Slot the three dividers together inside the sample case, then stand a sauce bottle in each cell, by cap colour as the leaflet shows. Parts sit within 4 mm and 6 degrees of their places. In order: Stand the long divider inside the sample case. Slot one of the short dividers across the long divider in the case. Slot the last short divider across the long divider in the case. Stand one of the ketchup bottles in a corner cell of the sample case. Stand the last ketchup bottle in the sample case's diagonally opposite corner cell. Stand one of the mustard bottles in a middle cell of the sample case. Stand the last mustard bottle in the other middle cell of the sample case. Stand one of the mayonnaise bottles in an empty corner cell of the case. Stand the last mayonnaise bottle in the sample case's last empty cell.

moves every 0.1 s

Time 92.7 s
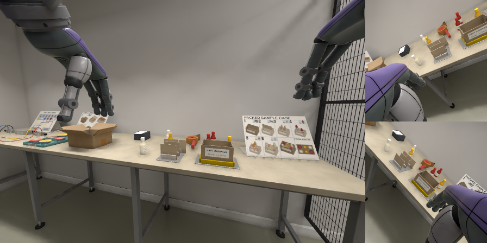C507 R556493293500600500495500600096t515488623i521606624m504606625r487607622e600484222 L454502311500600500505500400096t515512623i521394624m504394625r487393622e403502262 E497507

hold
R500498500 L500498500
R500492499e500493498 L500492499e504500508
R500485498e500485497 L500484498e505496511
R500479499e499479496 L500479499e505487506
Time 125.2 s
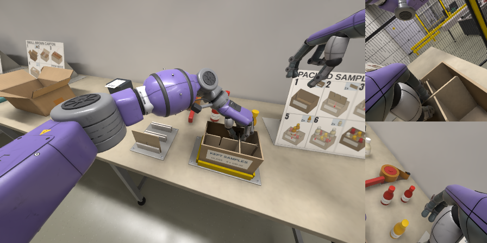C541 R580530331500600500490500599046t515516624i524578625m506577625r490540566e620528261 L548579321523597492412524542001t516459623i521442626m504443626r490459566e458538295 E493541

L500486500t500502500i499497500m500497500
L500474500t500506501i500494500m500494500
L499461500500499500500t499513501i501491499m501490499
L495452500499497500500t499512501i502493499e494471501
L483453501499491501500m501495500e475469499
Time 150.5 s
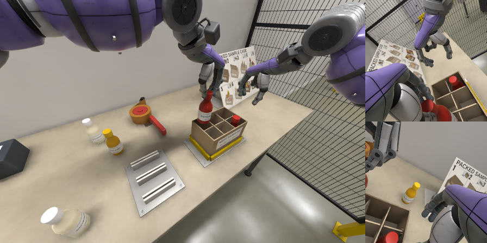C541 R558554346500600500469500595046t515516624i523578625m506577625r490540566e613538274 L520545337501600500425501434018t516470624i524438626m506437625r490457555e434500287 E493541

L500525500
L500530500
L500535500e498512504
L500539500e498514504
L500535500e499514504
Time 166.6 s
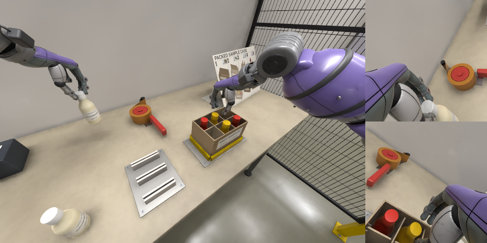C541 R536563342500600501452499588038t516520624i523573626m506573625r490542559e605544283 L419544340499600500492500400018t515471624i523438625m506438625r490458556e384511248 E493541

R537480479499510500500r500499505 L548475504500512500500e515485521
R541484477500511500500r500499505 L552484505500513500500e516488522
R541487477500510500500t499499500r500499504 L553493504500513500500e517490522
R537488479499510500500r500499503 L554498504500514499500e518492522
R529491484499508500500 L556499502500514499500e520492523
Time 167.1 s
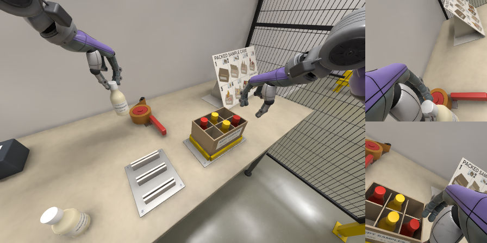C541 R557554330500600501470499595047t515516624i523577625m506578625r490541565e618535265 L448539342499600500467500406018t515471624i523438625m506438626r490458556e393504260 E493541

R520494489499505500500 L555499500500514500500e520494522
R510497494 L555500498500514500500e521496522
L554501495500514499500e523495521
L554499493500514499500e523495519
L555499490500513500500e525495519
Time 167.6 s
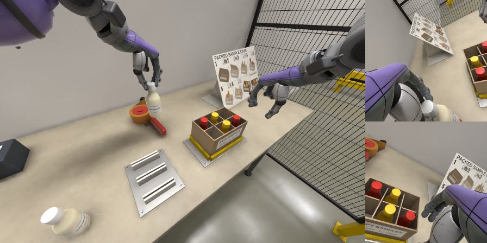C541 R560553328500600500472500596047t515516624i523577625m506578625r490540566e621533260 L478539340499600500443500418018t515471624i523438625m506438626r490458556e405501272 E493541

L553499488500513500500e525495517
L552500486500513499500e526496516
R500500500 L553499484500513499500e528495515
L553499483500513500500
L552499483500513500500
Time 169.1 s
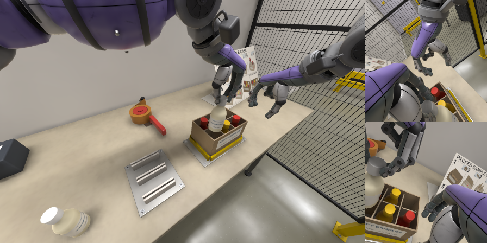C541 R560553328500600500472500596047t515516624i523577625m506578625r490540566e621533260 L528542325500600501414500449018t515471624i523438625m505438626r490457555e436500288 E493541

L501519499
L500526500
L500530500
L500535500e497513504
L500539499e500515505
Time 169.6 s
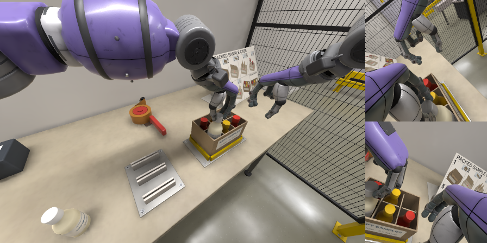C541 R560554328500600500472500596047t515516624i523577625m506578625r490540566e621533260 L528559325500600500414500449018t515471624i523438625m505438626r490457555e436506290 E493541

L500536500e499514504
L500532500e500514504
L500520500e501510503
L500513499e499505501
hold
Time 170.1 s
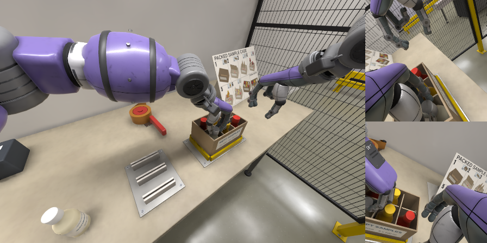C541 R560554328500600500472500596047t515516624i523577625m506578625r490540566e621533260 L528572325500600500414500449018t515471624i523438625m505438625r490457555e436513292 E493541

L500501500
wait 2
Lt500480494i499510497m500511495
Lt500493498i500503499m500504498
L500500500t500501500i500499500m500499500
L500497500t500501500i499498500
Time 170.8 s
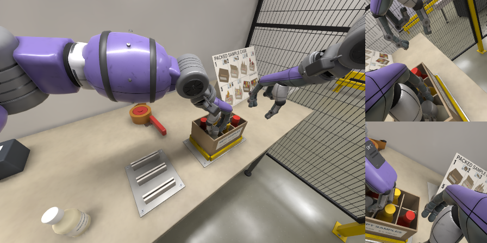C541 R560554328500600500472500596047t515516624i523577625m506578625r490540566e621533260 L528572325500600500414500449020t514473624i524438625m505437625r490457555e436513292 E493541

L500487500t500501500i499498500m500498500
R498500499 L497477498500499500500t500501500i500498500m500498500
R489501496500496500500 L484475491500496500500t500505500i500494500m500494500r500501502
R476501493500491500500 L470477484500492500500t501510500i500489500m500489500r500501505e471478484
R462502490500486500500 L460481479500489500500t501509500i500488500m501489500r500501505
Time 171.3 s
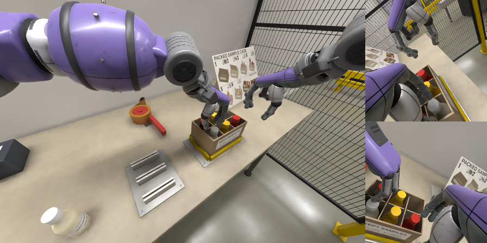C541 R555554327500600500466500594047t515516624i523577625m506578625r490540566e619534262 L521562321500600500418500443033t514478624i523430626m505430626r490458558e429506288 E493541

R453503487500482500500 L455485476499488500500r500501505
R450504486500481500500 L454487476499487500500r500501505
R448504485500480500500 L455488476499487500500r500501504e461487469
R448504485500480500500 L454487476499487500500r500501503
R448504484500480500500 L453487477500487501500r500501502
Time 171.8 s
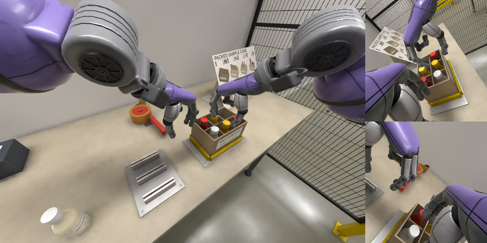C541 R528556319500600500435500576047t515516624i523577625m506578625r490540566e608540280 L496554308501600500434501425047t515484624i523422626m506423626r490459565e406498272 E493541

R447504483500480500500e468506532 L452487480499487501500
R448504483500480500500 L451486482499487501500e464512464
R450504482500480501500 L451486484499487501500e466520465
R451504480500480501500 L450487487499487500500e471521463
R451504478500480500500 L450486490500487500500e474522462
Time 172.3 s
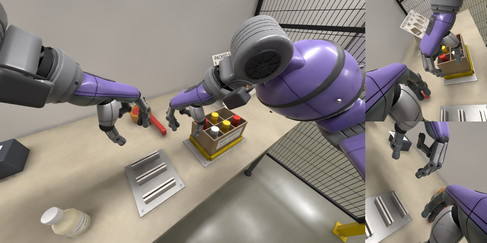C541 R502558310500600500413500549047t515516624i523577625m506578625r490540566e588543296 L472547299501600500452501412047t515484624i523422626m506423626r490460566e387505251 E493541

R450504475500479500500 L448485492499486501500e478521463
R452504474500480501500 L448485494499486501500
R454504473500480501500 L448485496499485501500
R455504471500480500500 L448485499499485501500
R455505470500481500500 L449485500500486501500
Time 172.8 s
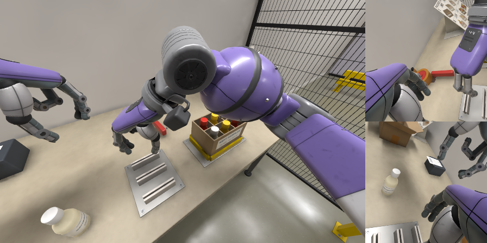C541 R472560294500600500400500507047t515516624i523577625m506578625r490540566e562545306 L441538295501600500481500402047t515484624i523422626m506423626r490460566e377516231 E493541

R456505470500481501500 L451485501500487501500
R456504469500480501500 L455486501500488500500
R457504468500480501500 L465490500500490500500
R457505468500480500500 L475493500499493501500
R458504469500481500500e455489494 L487496500
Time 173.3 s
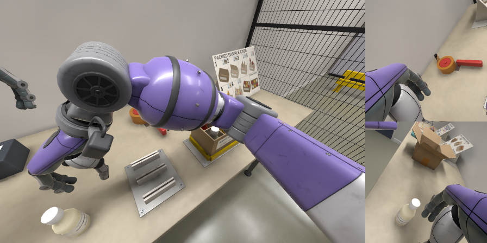C541 R448563277501600500405501470047t515516624i523577625m506578625r490540566e535545305 L419532295501600500501500400047t515484624i523422626m506423626r490460566e375520222 E493541

R460503471500483501500e462479494 L496499501500499501500
R469503477500486501500e473476495
R480502485500491501500e483481496 L501500500
R490501493500496501500e492491498
Re497498499
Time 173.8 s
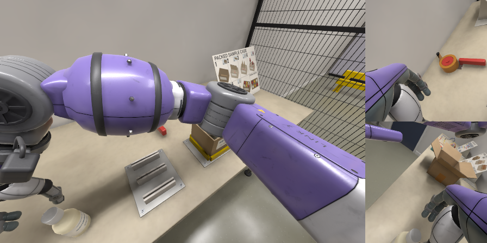C541 R434564266500600501414501449047t515516624i523577625m506578625r490540566e520536303 L418531295500600500502500400047t515484624i523422626m506423626r490460566e375520222 E493541

hold
hold
hold
hold
R500511501499499500500t500505500i500495500m500495500e502499501
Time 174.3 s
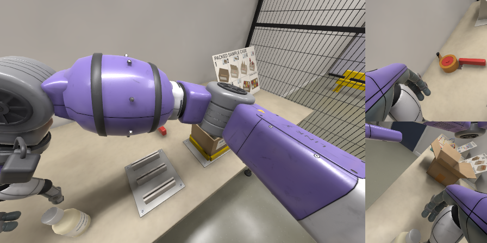C541 R433565266500600500414500449046t515516624i523577625m506578625r490540566e521536303 L418531295500600500502500400047t515484624i523422626m506423626r490460566e375520222 E493541

R499522501e505499502
R499525501t500505500i500495500m500495500e505498502
R500521500t500504500i500495500m500495500e505496502
R500512500t500504500i500495500m500495500e502497501
Rt500504500i500495500m500495500
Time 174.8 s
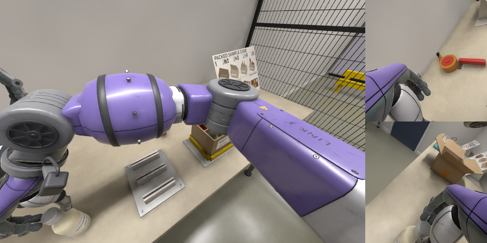C541 R433575266500600500414500449030t515523624i523568626m506569625r490540566e523534304 L418531295500600500502500400047t515484624i523422626m506423626r490460566e375520222 E493541

Rt500504500i500495500m500495500
Rt500504500i500495500m500495500
Rt500505500i500494500m500495500
Rt500505500i500499500m500495500
Rt500502499i500498499m500499499
Rt501512497i499493498m500495498r500500499
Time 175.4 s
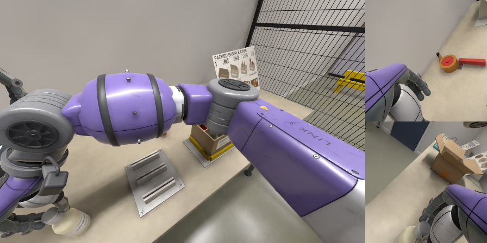C541 R433575266500600500414500449022t515527625i524564626m506563626r490540566e523534304 L419531295500600500502500400047t515484624i523422626m506423626r490460566e375520222 E493541

Rt502522493i498488496m499490495r500500497
Rt502521494
Rm499490496r500500497
Rt502521493i499488496m500490496r500500497
R500498500t502522493 L499500501
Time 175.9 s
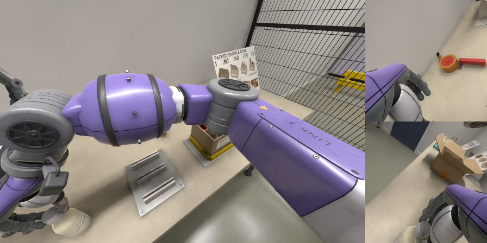C541 R433575266500600500414500449019t515528624i524562625m506562625r490541561e523534304 L418531295500600500502500400047t515484624i523422626m506423626r490460566e375520222 E493541

R500490500r500500497e499488500 L492500504500498500500
R500480500t502523492m500489495e500474500 L484500509500497500500
R501469501i497488496r500501497e501463499 L475500514500496500500
R503460503500501500500t502525491i497487496m499488495e505457498 L469499518500494500500
R507453508499504500500t503528490i497485495m499487494r500501498e510462498 L467499519501493500500e500501501
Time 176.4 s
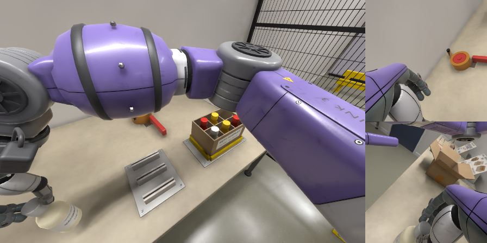C541 R434562267500600500414500449018t515529624i524562625m507562625r490541557e524520303 L408531301501600500508499400047t515484624i523422626m506423626r490460566e375521222 E493541

R512452513499506500500r500501499e515472499 L470500517501494500500e500501504
R519456520500509500500r500501499e523477501 L476499514500496500500
R525464526500512500500t503528489r500501499e531480502 L484500509500497501500
R531473533500515500500e538483502 L492500505
R534483537500517499500
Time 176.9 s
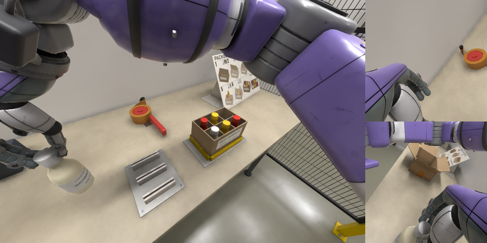C541 R447540281499600500404499470018t515529624i524562626m507562625r490543556e539507304 L397531308500600500516500401047t515484624i523422626m506423626r490460566e375521224 E493541

R536491539500518499500
R535496539500518500500
R536499539500518500500
R536499539500518499500e540497494
R538499538500519499500
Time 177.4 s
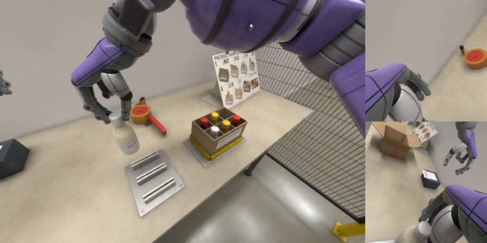C541 R467539303499600499400499505018t515529624i524562626m507562625r490543556e562506303 L397531308500600500516500401047t515484624i523422626m506423626r490460566e375521224 E493541

R538499536500519500500
R539500535500518500500 L500500500
R541500535500519499500
R541499532500519499500e530500487
R543499531501519499500e532499484
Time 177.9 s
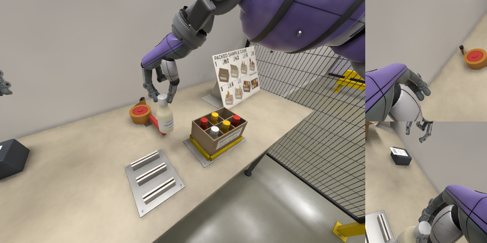C541 R490539322499600499409500541018t515529624i524562626m507562625r490543556e581508297 L397531308500600500516500401047t515484624i523422626m506423626r490460566e375521224 E493541

R545499530501519500500e530502484
R545499529500519500500e527502484
R545499527500519499500
R546499526500520499500
R546500525500520499500
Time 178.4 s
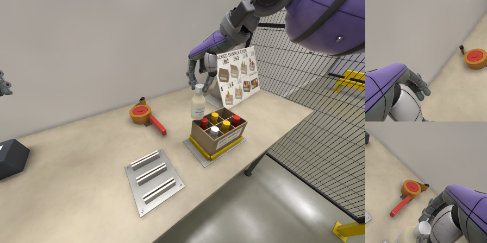C541 R515539338499600499430500572018t515529624i524562626m507562625r490543556e596510288 L397531308500600500516500401047t515484624i523422626m506423626r490460566e375521224 E493541

R546499524501519500500
R546499524501519500500
R545500524500519499500e513500487
R540500521500517499500
R532500517500513500500
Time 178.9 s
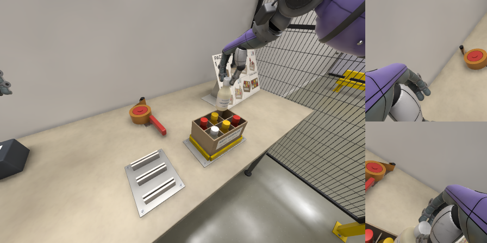C541 R539539350499600500458500591018t515529624i524562626m507562625r490543556e604512281 L397531308500600500516500401047t515484624i523422626m506423626r490460566e375521224 E493541

R521506511500509500500
R511511506500505499500
R504508502
hold
R499499499501500500500
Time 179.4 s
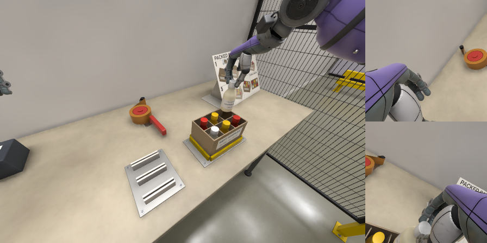C541 R544542352500600500464500593018t515529624i524562626m507562625r490543556e606514280 L397531308500600500516500401047t515484624i523422626m506423626r490460566e375521224 E493541

hold
R500499500
R500500500
R499508500
R499518500
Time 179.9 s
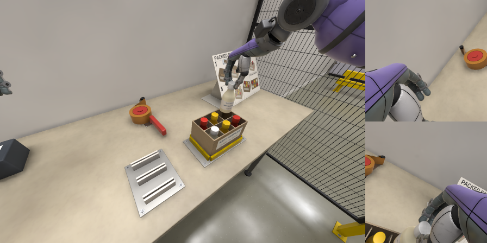C541 R543544352500600500464500593018t515529624i524562626m507562625r490543556e606514280 L397531308500600500516500401047t515484624i523422626m506423626r490460566e375521224 E493541

R500525501
R500529500
R500536500e504511498
R500539500e503511499
R500536500e503512499
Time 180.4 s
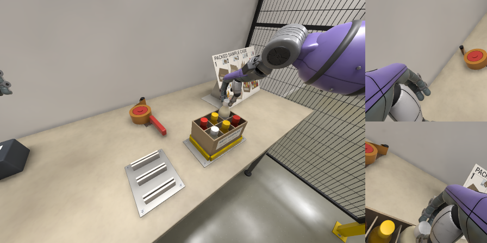C541 R543564352500600500464500593018t515529624i524562626m507562625r490543556e608520279 L397531308500600500516500401047t515484624i523422626m506423626r490460566e375521224 E493541

R500531499e502509499
R500522499
R500512500
R500505500
R500501500t504527490i497484494m499486494
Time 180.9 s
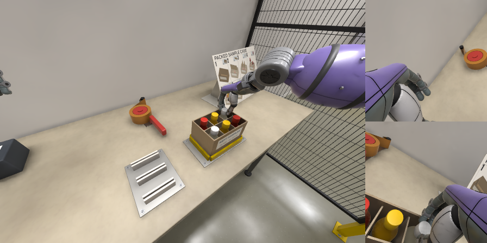C541 R544572352500600500464500593018t515529624i524562626m507562625r490543556e609524279 L397531308500600500516500401047t515484624i523422626m506423626r490460566e375521224 E493541

hold
hold
Rt502514496i499492497m499493497
R500499500t499500500i501500500m501500500
R500498500t500499500i500501500m500501500
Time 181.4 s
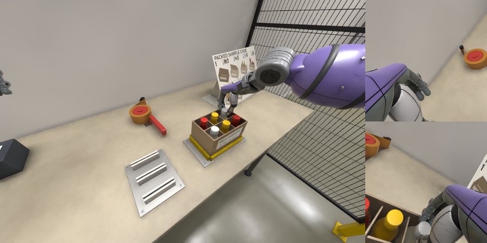C541 R544572352500600500464500593020t515528624i524563626m506563625r490543556e609524279 L397531308500600500516500401047t515484624i523422626m506423626r490460566e375521224 E493541

R500496500t500499500i500502500m500502500
R500489500t500499500i499502500m500502500
R501481499t500498500i500503500m500502500
R507474498t500493500i500508500m500508500r500499504
R514468496t500489500i500512500m500512500r500499505
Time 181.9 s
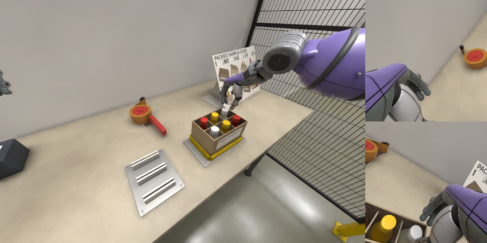C541 R545564352500600500464500593029t515524625i524568626m507568626r490543556e609522278 L397531308500600500516500401047t515484624i523422626m506423626r490460566e375521224 E493541

R522466494t500492500r500499506
R528468492r500499505
R529470492r500499505
R525474493
R518480495
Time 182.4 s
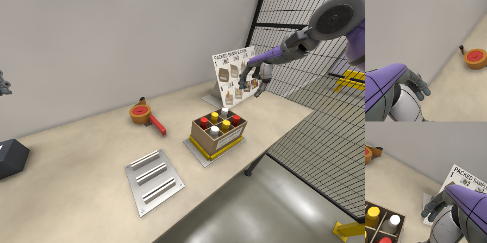C541 R559546348499600501464499593046t515516625i524578626m507577626r490541565e614519270 L397531308500600500516500401047t515484624i523422626m506423626r490460566e375521224 E493541

R513486496
R506493498
hold
hold
hold
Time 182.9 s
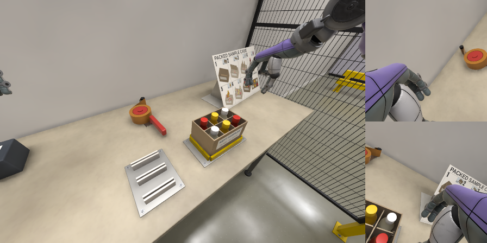C541 R562543347500600500464500593047t515516625i524578626m507577626r490541565e615519269 L397531308500600500516500401047t515484624i523422626m506423626r490460566e375521224 E493541

hold
hold
hold
hold
hold
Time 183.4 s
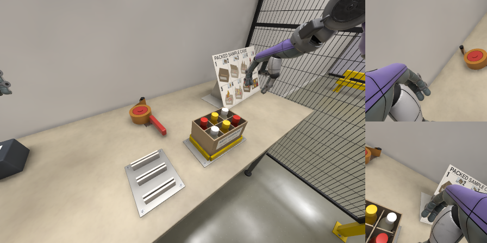C541 R562543347500600500464500593047t515516625i524578626m507577626r490541565e615519269 L397531308500600500516500401047t515484624i523422626m506423626r490460566e375521224 E493541

done
